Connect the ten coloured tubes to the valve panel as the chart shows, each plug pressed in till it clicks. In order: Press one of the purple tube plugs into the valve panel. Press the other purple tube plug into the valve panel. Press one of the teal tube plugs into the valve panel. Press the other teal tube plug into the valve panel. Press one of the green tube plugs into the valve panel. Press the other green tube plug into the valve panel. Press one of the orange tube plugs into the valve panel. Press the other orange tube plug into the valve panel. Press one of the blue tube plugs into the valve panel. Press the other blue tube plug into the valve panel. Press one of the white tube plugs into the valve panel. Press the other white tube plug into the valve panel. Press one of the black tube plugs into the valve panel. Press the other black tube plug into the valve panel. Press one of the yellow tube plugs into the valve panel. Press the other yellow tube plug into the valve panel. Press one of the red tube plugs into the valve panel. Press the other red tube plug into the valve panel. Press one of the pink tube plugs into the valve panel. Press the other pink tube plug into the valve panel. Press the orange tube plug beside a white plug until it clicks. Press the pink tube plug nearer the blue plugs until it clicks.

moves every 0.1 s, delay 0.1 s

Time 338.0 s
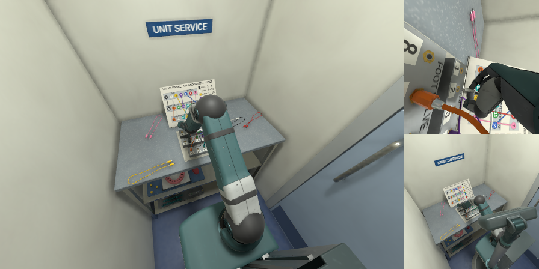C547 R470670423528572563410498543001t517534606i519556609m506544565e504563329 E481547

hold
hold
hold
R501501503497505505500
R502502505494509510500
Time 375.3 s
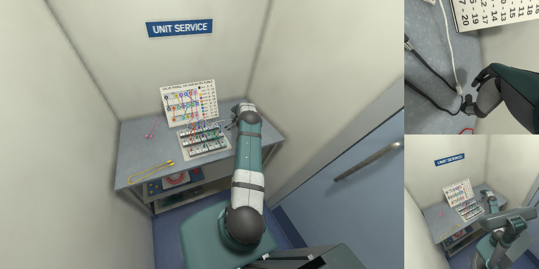C547 R571674464552581527454500589013t518527607i517567608m506543574e544590348 E481547

R500499500
hold
R500499500500501501500t500501500i500499500
R499497501498505506500
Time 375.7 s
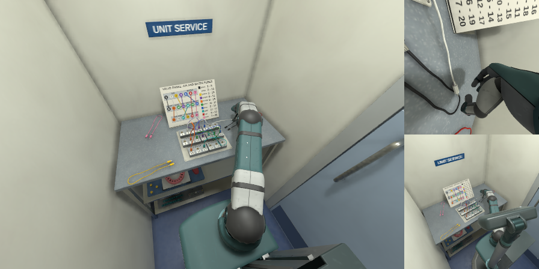C547 R571673464552581527455500589013t518527607i517567608m506543574e544590348 E481547

R498495502495510512500
R498495502494512513500
R498495501495510511500
R499496500497506507500
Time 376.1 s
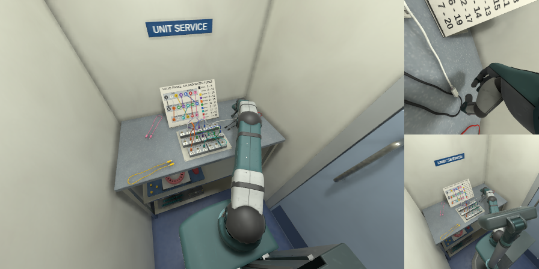C547 R570672464542590515467500594012t518528607i517566608m506543574e544592348 E481547

R499499500499503503500
hold
hold
R500509500
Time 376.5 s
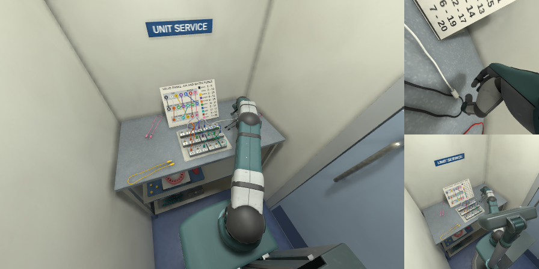C547 R569671464539592512471500596012t518528607i517566608m506543574e545594349 E481547

R500519499
R501525499
R501524499
R500520500
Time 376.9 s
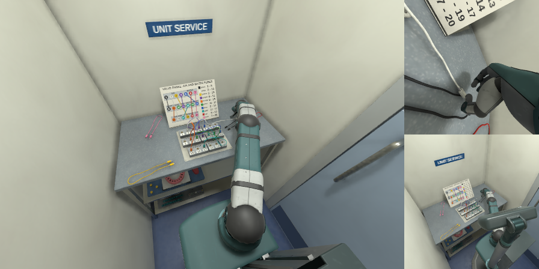C547 R569679464539591512471500596012t518528607i517566608m506543574e545597350 E481547

R499517500
R499510500
hold
hold
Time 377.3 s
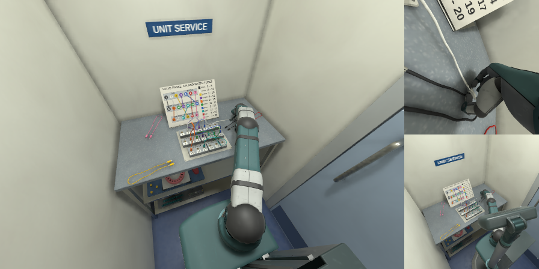C547 R569684464539591512471500596012t517528606i517566608m506543574e545602351 E481547

Rt500504500i500495500
hold
Ri500495500
Ri501495500
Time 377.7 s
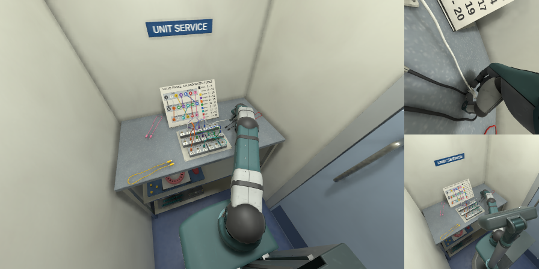C547 R569684464539591512470500596007t517531606i518562608m506543574e545602351 E481547

Rt501502500i501495500
Ri501495500
Rt500503500i500495500
Rt500500499i500498499
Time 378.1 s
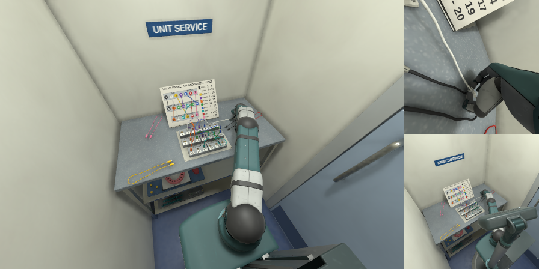C547 R569684464539591512470500596003t518533606i519557608m506543574e545602351 E481547

Rt500503499i500496498m500500499
Rt501506497i501493496m500500497
Rt501507497
Rm500500497
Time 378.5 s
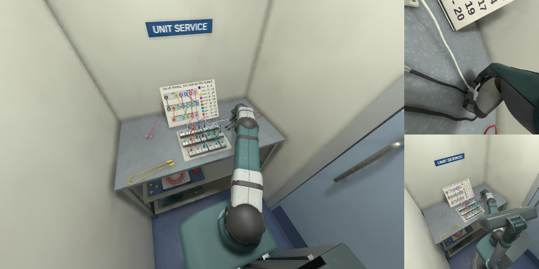C547 R569684464539591512470500596001t517534606i519556608m506543572e545602351 E481547

Rt501506498m500500497
Rm500500497
Rt501506498m500500497
R501498500t501508497i502492496m500500497
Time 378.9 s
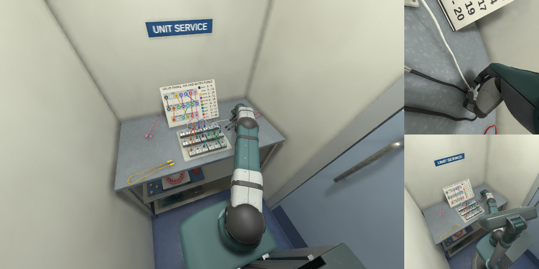C547 R569684464539591512470500596000t518534606i518556608m507543569e545602351 E481547

R501487500t501510495i502489494m500500497
R500472500t501511495m500500497
R497454497500501501500m500500497
R494443493501502502500m500501498
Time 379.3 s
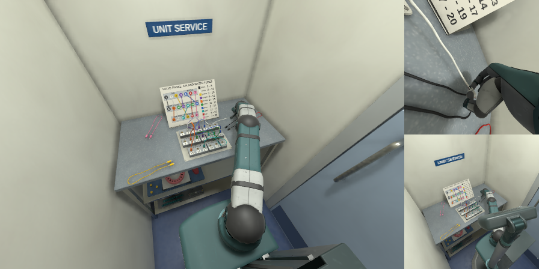C547 R569677464539591512471500596000t517535606i519556608m507544565e545598350 E481547

R487440486502504505500i502489493m500501498
R479444479502506508500
R474447474502508510500
R471450471502508511500
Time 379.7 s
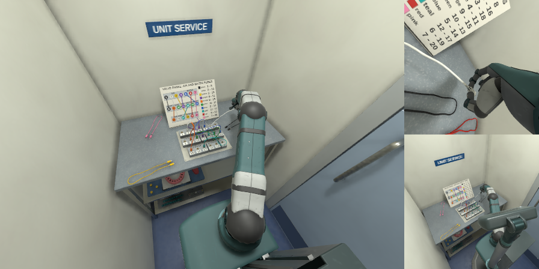C547 R563653457532594513477495597000t516535606i524555608m507545563e542577343 E481547

R469452469503509511500
R468456467503509512500
R463466463503510514500
R459478459502511516500t504510495
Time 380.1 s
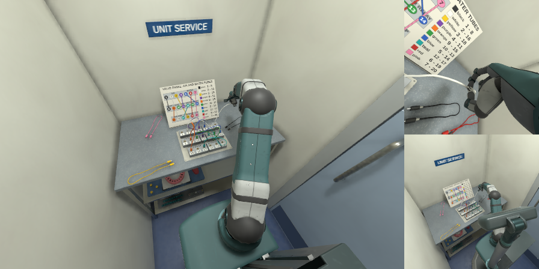C547 R550634444518597515491487599000t516536606i525555608m507545563e537557328 E481547

R456489456502511517500
R455497455503511518500
R454500454502510518500
R454501454502509518500t505510495i497489493
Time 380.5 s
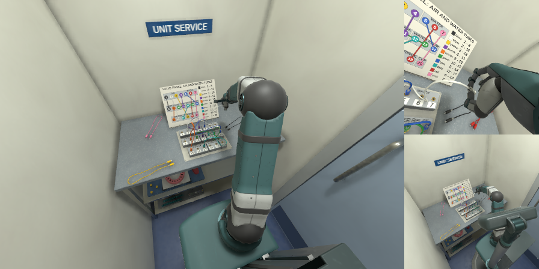C547 R531630425496598518510482598000t516536605i525555608m507545563e531543311 E481547

R453501454501509519500
R453502454501508519500
R452501455500507519500i502490494
R452501455499506519500
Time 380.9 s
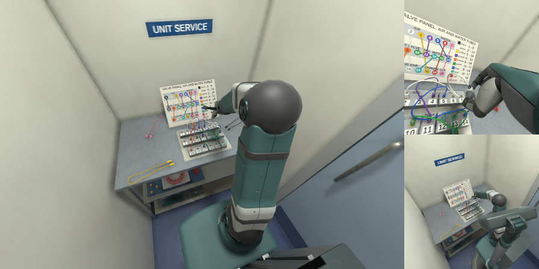C547 R512630406473594523527484595000t520535606i519555608m507545563e527536296 E481547

R452502455499506519500
R453504455498505519500
R458515460498503517500
R465527468498502514500
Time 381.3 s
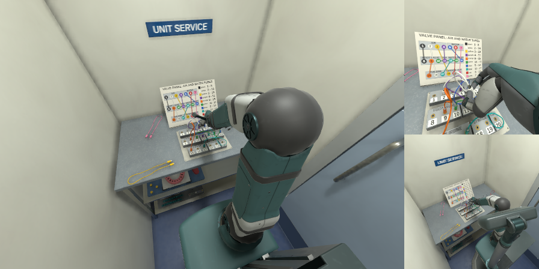C547 R494631388451584524537494593000t520535606i519556608m507545563e526533283 E481547

R477540481498501509500
R488547491
R495551497
R498549499t500511495
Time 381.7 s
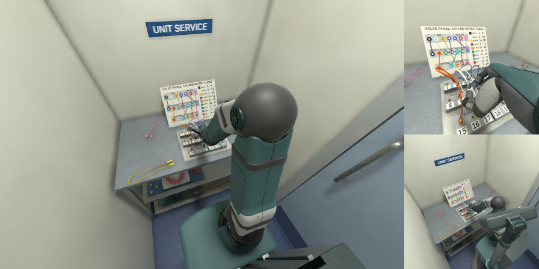C547 R486647381443579524538500592000t520535606i519556608m507545563e522535290 E481547

R499541500
R499531500
R500517500
hold
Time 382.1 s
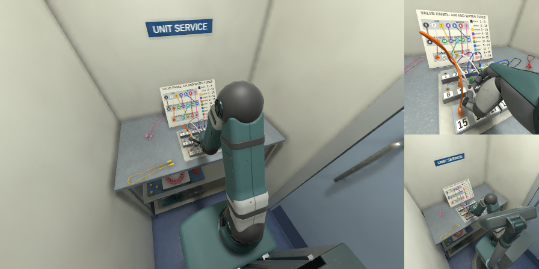C547 R485663381443579523538500592000t520535605i519556608m507545563e517542307 E481547

hold
hold
R500500500
hold
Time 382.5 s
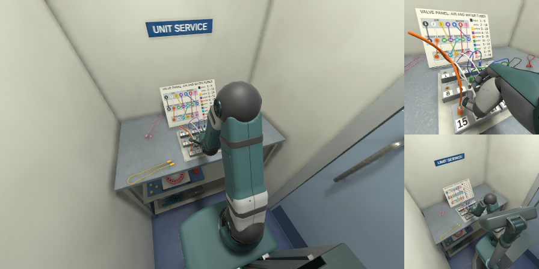C547 R486663381443579523538500592000t520535605i519556608m507545563e517543309 E481547

hold
hold
R501510500501498498500t499510496i502489494
R501520500501496495500t499509496i502490494
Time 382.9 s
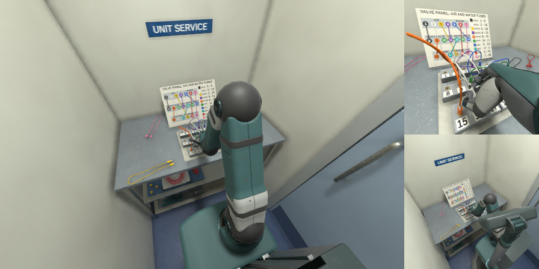C547 R486664381443579524538500593000t520535606i519556608m507545563e517543309 E481547

R501524501501496494500t499508497i502491495
R501521501501496495500
R501515500i502492495
R501510500t500507497
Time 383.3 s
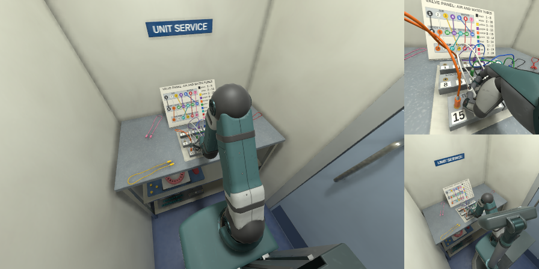C547 R486673381448583521532496595001t518535606i519556608m507545563e515548316 E481547

R500505500t501507497
R501502499t500507497i501492496
R502501499500498497500
R504500498499497495500
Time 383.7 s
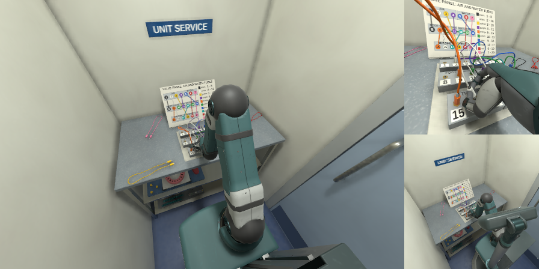C547 R486674381448583522532495595001t519534606i520556608m507545563e514549319 E481547

R505500498498496494500
R505501497497496494500
R505501498497496494500
R504501498498496494500
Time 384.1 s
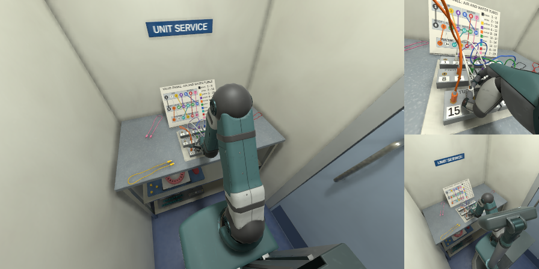C547 R488674380455588517526495596001t520534606i520556608m507545563e515548316 E481547

R503501498499497496500
hold
hold
hold
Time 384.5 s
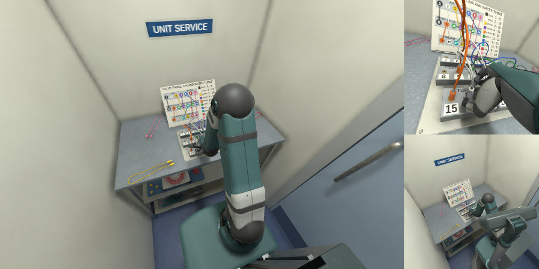C547 R489674380458590515523495597002t520534607i520556609m507545563e516547315 E481547

R502502499t498510495i500490494
R503502499t500517491i502484490m500500501
R503503499t500523486i504479485
R503504498t500523485i505479484
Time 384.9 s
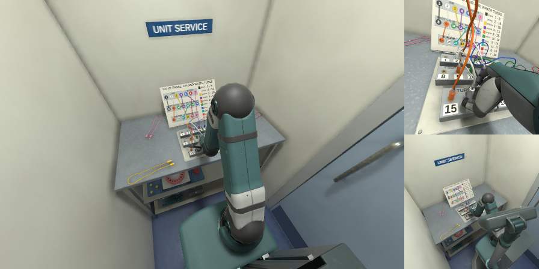C547 R489674380458590515523495597001t521534607i518556608m507544563e516547315 E481547

R502506498m500501500
R502508498
R501509498
R501510497
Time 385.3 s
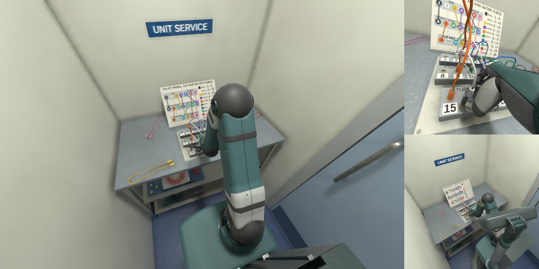C547 R490675380458590515523494597001t522535606i519556608m507545563e516547316 E481547

R501511497
R502512497
R501510497
hold
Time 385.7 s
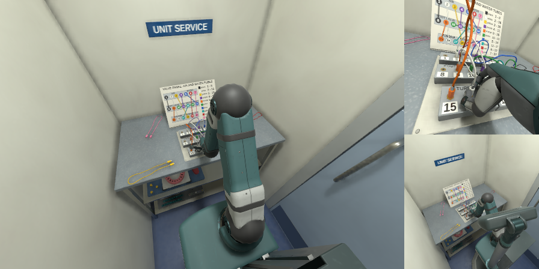C547 R490676380458590516523494597001t523535606i519556607m507545563e516549318 E481547

hold
R501504497
R501501496t499521486i504479486m500500499
R501501497t498516492i503486491m500499502
R501501497t496504497i500499497m500499506
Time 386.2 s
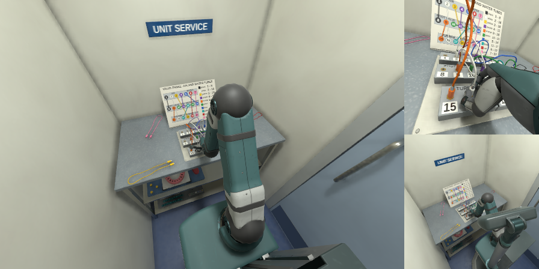C547 R490676380459590515523494597001t523535606i519556608m507545563e516548317 E481547

Rt496494500i499509500m500497509
Rt495492501i499510500m500499506
Rt494492501i498510501m500500504
Ri499504500m499501506
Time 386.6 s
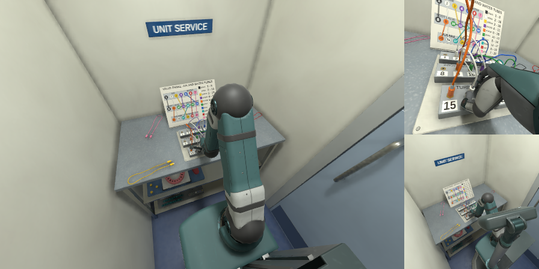C547 R490676379459590515523495597006t520531606i518562607m507543571e516548317 E481547

Rt499499500m499501506
Rt500501500i500499500m499501505
hold
hold
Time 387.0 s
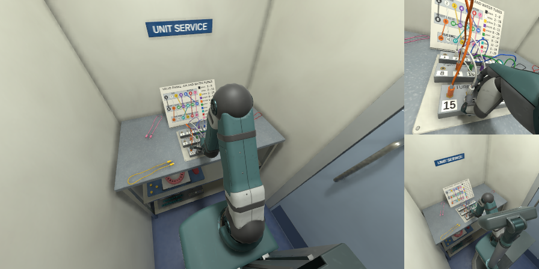C547 R490676379459590515523495597013t517528607i517567608m506544577e516548317 E481547

hold
Rm501500500
R499500500
Rm501500499
hold
Rm500500498
Rm500500498
R500499499
R505489497500502501500m499500498
R510476496500503501500
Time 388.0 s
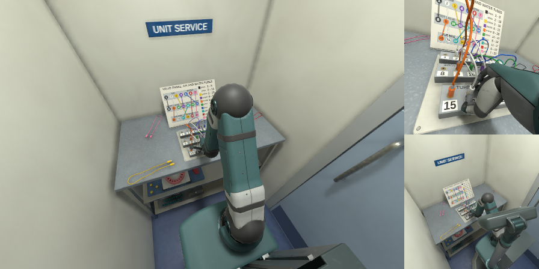C547 R490676379459590514523495597012t517528607i517566608m507544575e516548317 E481547

R512461495500503500500
R511452496
R507444498m500500501
R505440502500500498500
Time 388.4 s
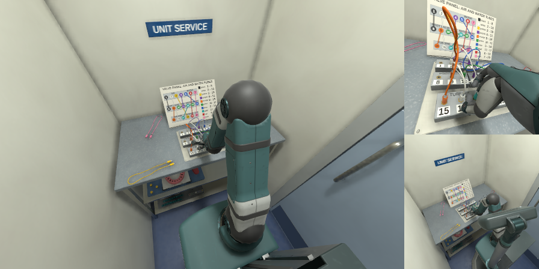C547 R494662378459590516526495596012t517528607i517566608m506544573e521539302 E481547

R512444512501496492500
R522455523503491485500
R532473535505487478500
R540490542505484473500
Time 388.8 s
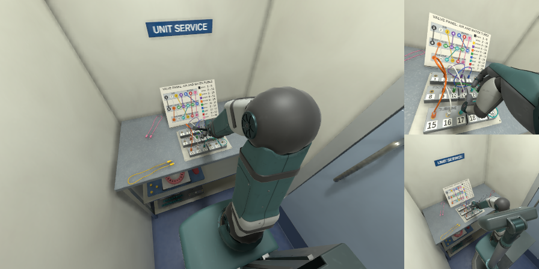C547 R500639382468593516520490597012t517528607i517566608m506544574e526533283 E481547

R544499545505482471500
R545501545504481470500
R545501544504480469500
R545501544503480469500
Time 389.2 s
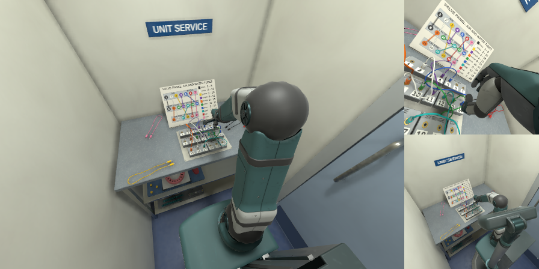C547 R517637400502598519489482598012t517528607i517566608m506544574e527535293 E481547

R545503544502480469500
R545507543502480470500
R538524535501484475500
R528542526501488481500
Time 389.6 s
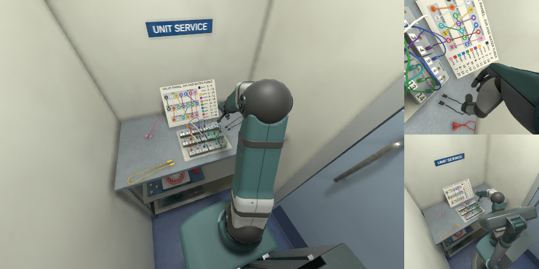C547 R536638419537589527455492589012t517528607i517566608m506544574e530541308 E481547

R515555514501493490500
R506558505
R501548500
R499534499500500500500
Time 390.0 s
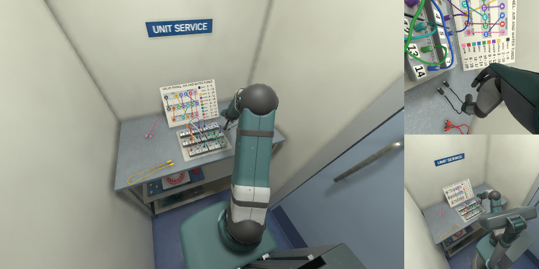C547 R544657426549581532445500583012t517528607i517566608m506544574e533551323 E481547

R499518499
hold
hold
hold
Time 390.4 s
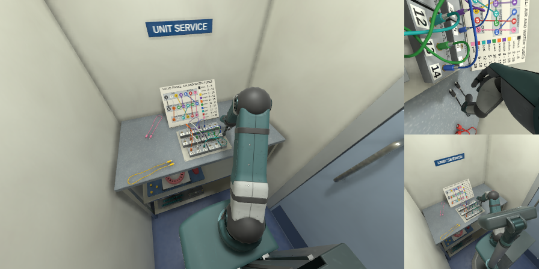C547 R544666426549581532445500583012t517528607i517566608m506544574e533556328 E481547

hold
R501511500
R502522500
R503530500
R503531501
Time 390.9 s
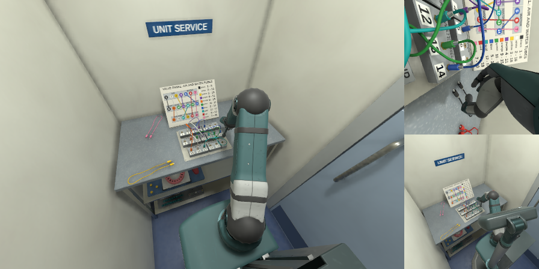C547 R545671426549581532445500583012t517528607i517566608m506544574e534558330 E481547

R502528500
R501523501501500500500
R505514506501501500500
R509507512
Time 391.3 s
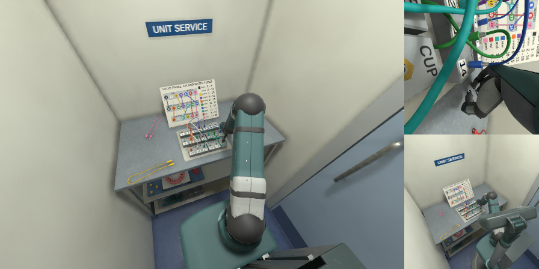C547 R546682426549581532445500584012t517528607i517566608m506544574e534565336 E481547

R511502514500502500500
R510501513
R506500508500501500500
hold
